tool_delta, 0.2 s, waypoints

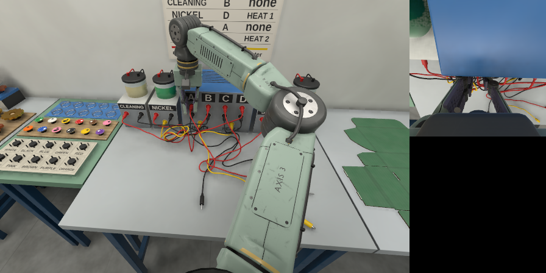R -51 371 577, 0 100 3, 100 0 -5, 19. Base. Camera 1301, 0 66 75, 100 0 0

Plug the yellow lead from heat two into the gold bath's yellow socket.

R497500472500500501500 B500500500
